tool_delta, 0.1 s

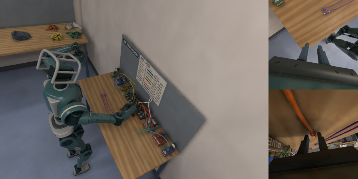R 47 1325 1040, -56 71 42, -61 -1 -79, 27. L -385 1060 1344, 27 96 -9, -28 -1 -96, 27. Base. Camera 1344, 9 70 71, 99 -13 0

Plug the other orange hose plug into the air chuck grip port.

R505500504500500500500 L500500500500500500500 B500500500
